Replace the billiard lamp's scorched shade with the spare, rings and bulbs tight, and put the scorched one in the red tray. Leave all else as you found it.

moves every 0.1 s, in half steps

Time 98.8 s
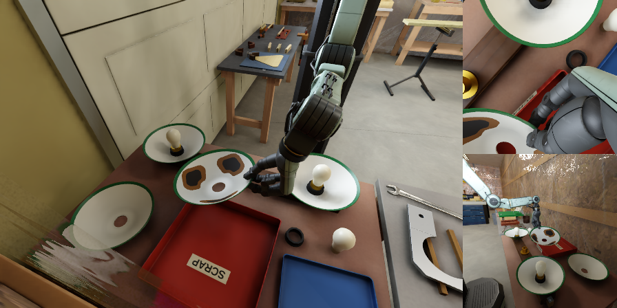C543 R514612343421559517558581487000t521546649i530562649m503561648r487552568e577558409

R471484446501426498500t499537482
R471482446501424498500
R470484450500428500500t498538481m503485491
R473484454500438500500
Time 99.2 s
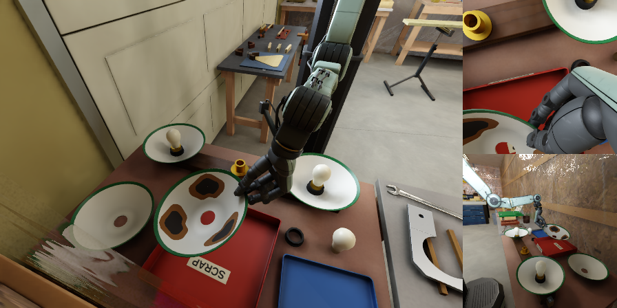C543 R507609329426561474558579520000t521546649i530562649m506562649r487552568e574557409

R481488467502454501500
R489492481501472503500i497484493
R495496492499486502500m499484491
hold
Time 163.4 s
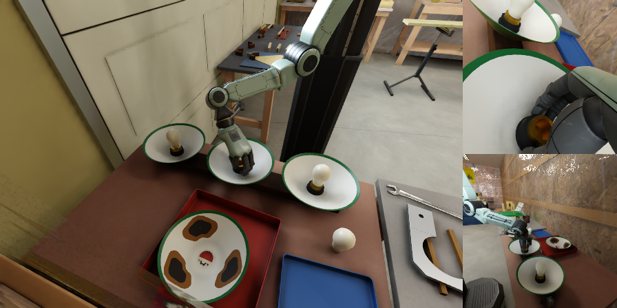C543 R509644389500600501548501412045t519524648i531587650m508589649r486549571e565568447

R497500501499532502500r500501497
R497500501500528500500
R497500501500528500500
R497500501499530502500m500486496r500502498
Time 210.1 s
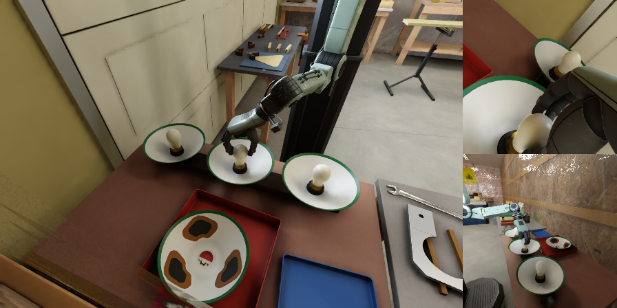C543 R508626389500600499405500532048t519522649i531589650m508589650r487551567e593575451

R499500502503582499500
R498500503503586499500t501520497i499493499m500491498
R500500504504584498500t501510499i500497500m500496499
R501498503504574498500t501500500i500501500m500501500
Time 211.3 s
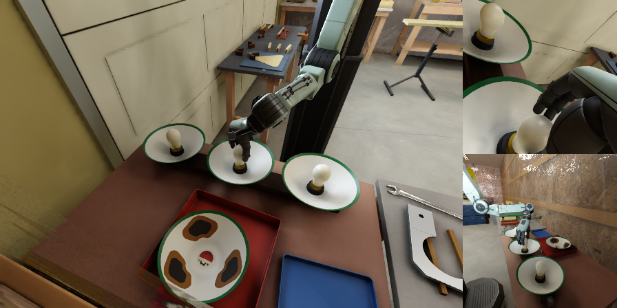C543 R508626389500600500462500593062t519515649i531596650m508596650r487549572e577567430

R502500501500472500500r500499507
R502500501500448500500r500499506
R502500501500430500500
R502500501500420500500
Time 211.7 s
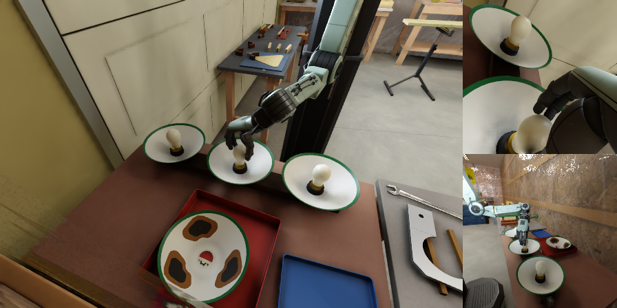C543 R508626389500600500432500573062t519516649i531596650m508597650r487548579e584571438

R502500501500418500500r500500501
R500500500498420499500
R500500500497424501500
R500500500499428502500
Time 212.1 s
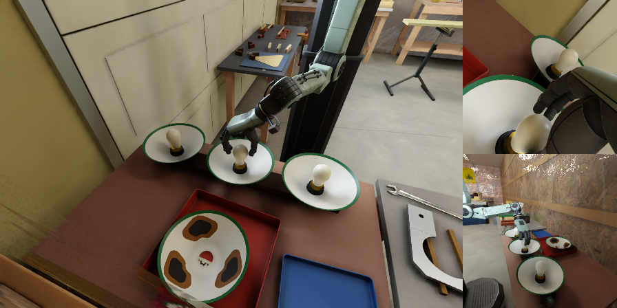C543 R508626389501600501402501521062t519516649i531596650m508597650r487548580e593575453

R502500501499432502500
R502500501497438501500
R500502500497442501500
R498500499498444499500
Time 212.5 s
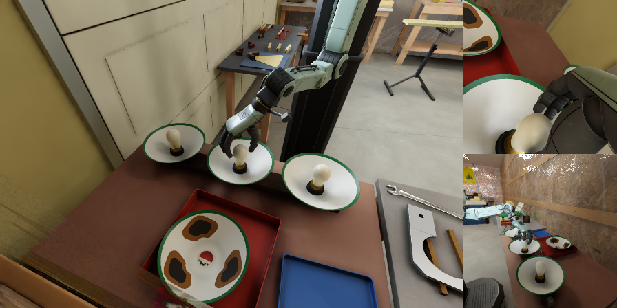C543 R508626389500600501404500473062t519516649i531596650m508597650r487548580e599576460

R500500500500448500500
R500500500499450502500
R500500500498450499500
R499500502498448499500
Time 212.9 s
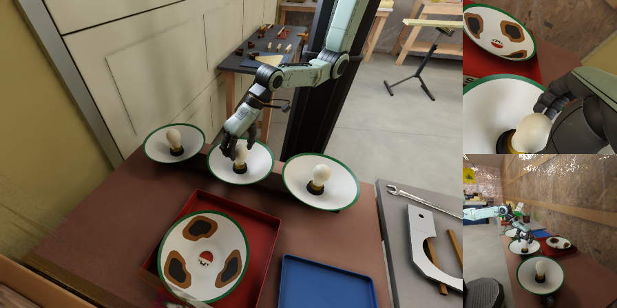C543 R508626389500600501422500437062t519516649i531596650m508597650r487548580e599576461

R499500502500446500500
R500502500500446500500
R500500500500442500500
R500500500501438498500
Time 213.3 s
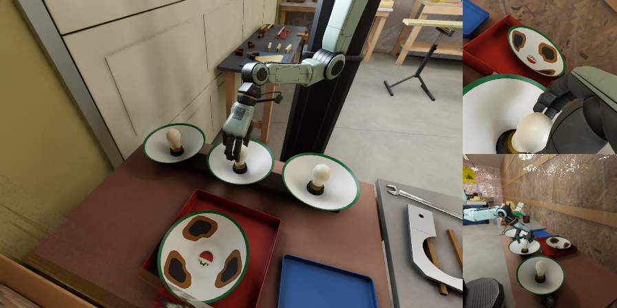C543 R508626389499600500455500411062t519516649i531596650m508597650r487548580e593576459

R500500500501434498500
R500500500499428497500
R499500502501422498500
R499500502501418498500
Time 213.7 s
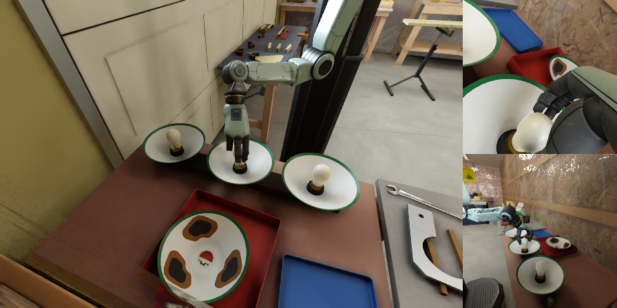C543 R508626389499600500509500400062t519516649i531596650m508597650r487548580e579573454

R500500500501416498500
R500500500501414498500
R500500500501412498500
R500500500503414499500t500502500i500498500m500498500
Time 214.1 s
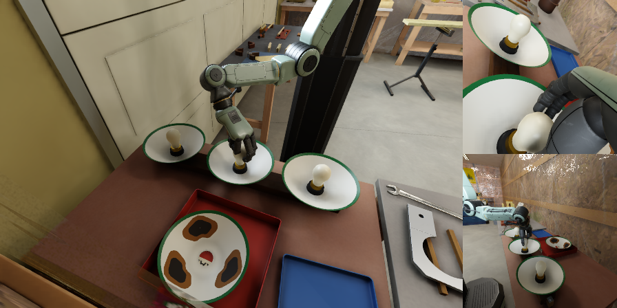C543 R508626389499600499568500426062t519516649i531596650m508597650r487548580e562566445

R500500500503424499500t500505500i500495500m500495500
R500498500503442499500m500495500
R502498501503468499500t500505500i500495500m500495500
R502500501503490499500t500504500i500499500m500499500
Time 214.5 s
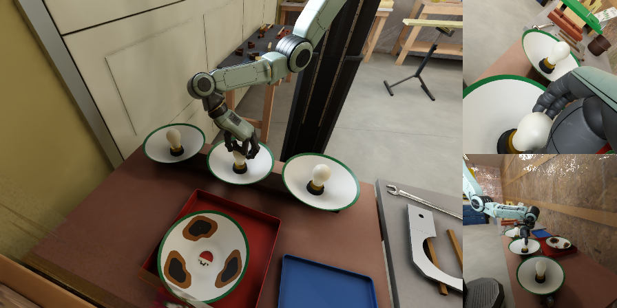C543 R508626389500600500593500462053t519520649i531592650m508592650r487548580e553559437

Rt500504500m500501500
Rt500504499i500497499m500497499
R500500500500506500500t501511498i499493499m500493498r500500497
R500500500500528500500t502518496i499489498m500489497r500500496
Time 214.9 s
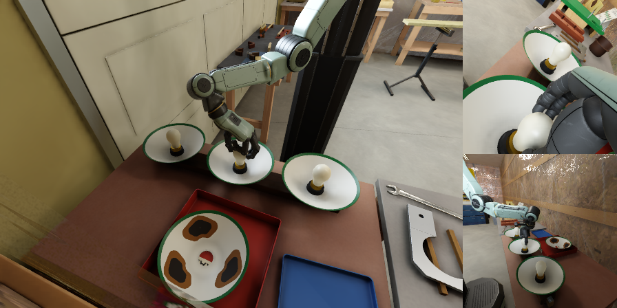C543 R508626389500600500592500461050t519522649i531591650m508591650r487548579e553559437

R500498500500554500500t502519496i499489498m500489497
R501498503500574500500t501519496i499488498m500489497r500500496
R501498503500584500500m500489498
R500498500499586502500r500500497
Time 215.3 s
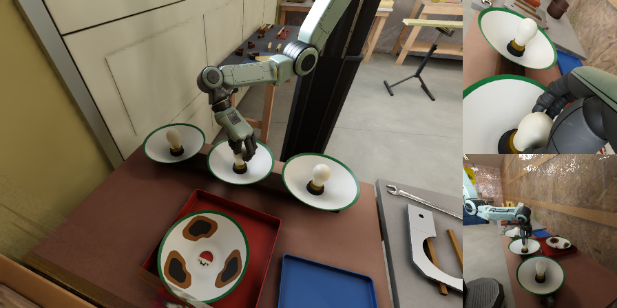C543 R508626389501600501561500420048t519523648i531590650m508591649r487548574e563566446

R500498500499588502500t502519497r500501497
R499498502499586502500
R499498502499582502500r500501497
R499500502499578502500
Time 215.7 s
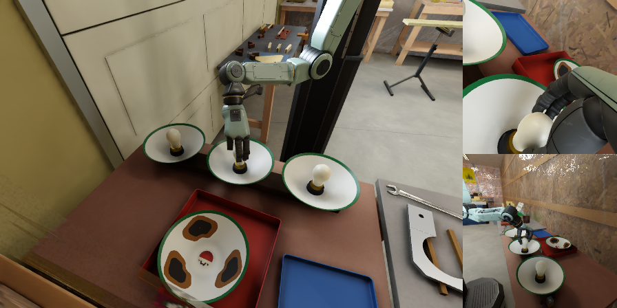C543 R508626389501600501499501400048t520523649i531590650m509590650r487549571e581573454

R499500502499572502500r500501497
R499498502500566500500
R499498502500564500500
R499500502501560503500r500502499
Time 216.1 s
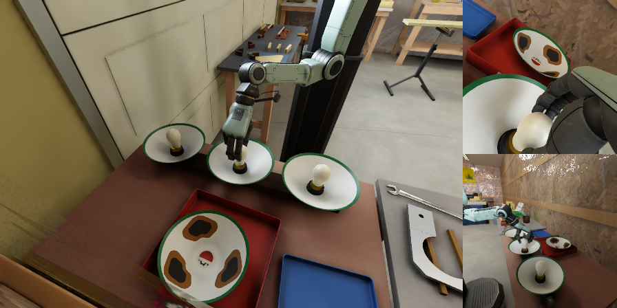C543 R508626389501600500449501414048t520523649i531590650m509590650r487550568e594576459

R500498500501554503500
R499498502500552500500
R499498502500552500500
R499498502499552502500
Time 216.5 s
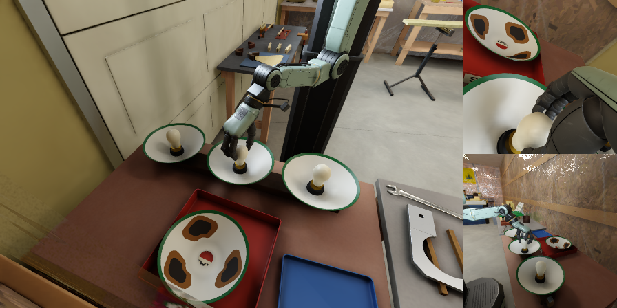C543 R508626389501600500418501442048t521522649i531590650m509590650r487552567e599576461

R499498502499550502500
R499498502502552501500
R499498502502554501500
R499498502500558500500
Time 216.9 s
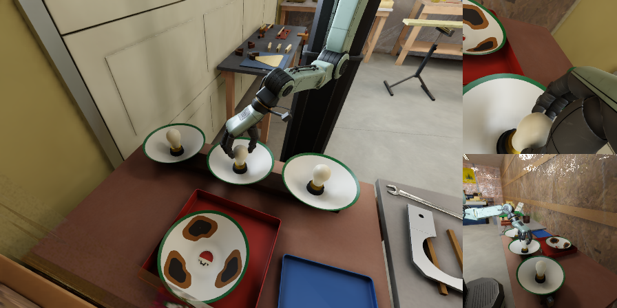C543 R508626389500600500402500479048t521522649i531590650m509589650r487552567e599576460

R499498502500562500500
R499498502500566500500
R499500502502570501500
R499500502503576499500
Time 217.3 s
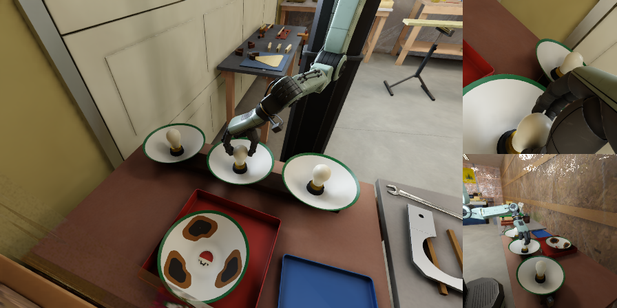C543 R508626389500600499404500528048t520522649i531589650m509589650r487552567e593575452

R499498502501580498500t500521496i499491499
R499500502501582498500
R499500502503582499500t500515497i499494499m500494498
R499498502503574499500t501504500i500499500m500498500
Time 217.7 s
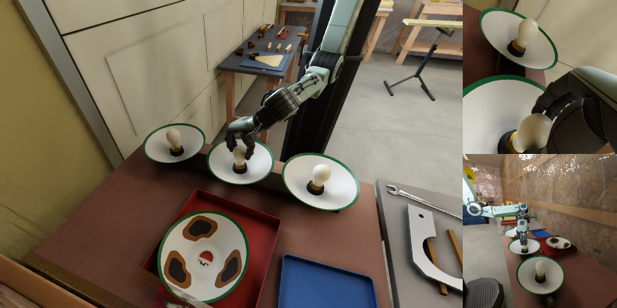C543 R508627389499600499438500579048t518521649i531589650m508589650r487552567e583571437

R499498502502560497500t502500500i500501500m500501500
R501498503502534497500t502500500
Rt502500500i500502500m500501500
Rt501500500m500501500
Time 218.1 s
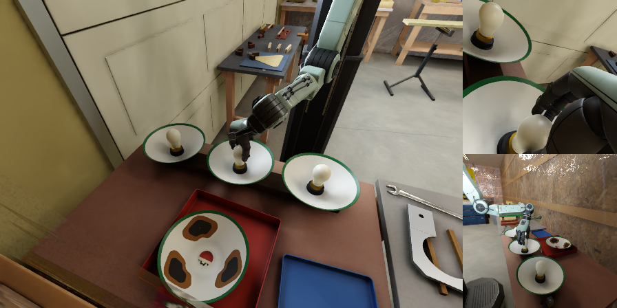C543 R508626389500600500463500593052t519518649i531590650m508590650r487552567e577567430

Rt501498500i500504500m500503500
Rt501496500i500506500m500506500r500498504
Rt500496500r500498506
Rt500498500r500499506
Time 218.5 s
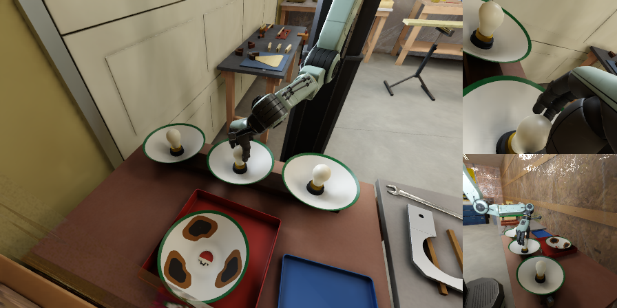C543 R508626390500600500463500593061t520515649i531596650m508596650r487550571e577567430

R500500500500494500500t499500500r500499507
R500500500500470500500r500499506
R500500500500442500500r500498505
R502500501500424500500t500501500
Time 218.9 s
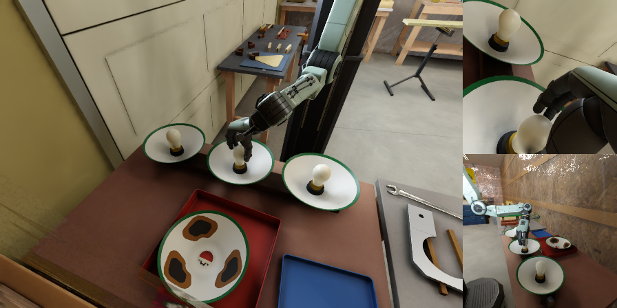C543 R508626389501600501442500582062t519515649i531596650m508596650r487549578e581570435

R502500501500414500500
R502500501497414501500
R502500501497418501500
R500500500499426502500
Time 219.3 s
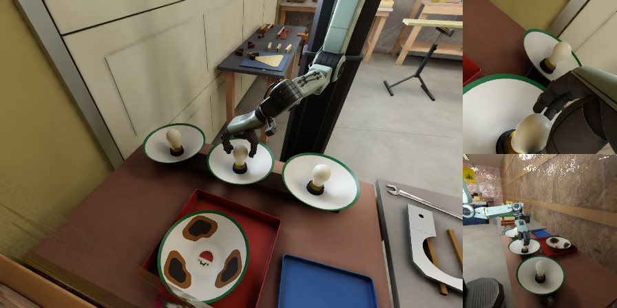C543 R508626390501600501405501531062t519515649i531596650m508596650r487548579e592575451

R500500500499430502500
R500500500497434501500
R502500501497440501500
R502502501500442500500
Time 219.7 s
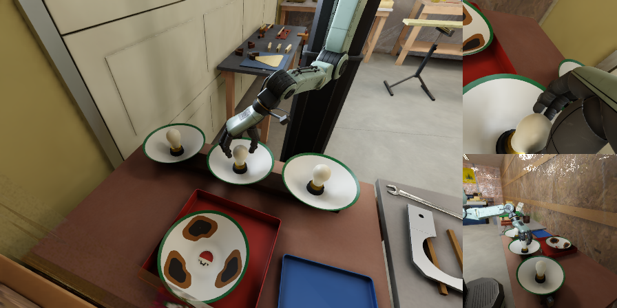C543 R508626389500600500402500481062t519515649i531597650m508596650r487548579e598576459

R500500500500444500500
R499500502497446501500
R499500502497448501500
R500500500500448500500
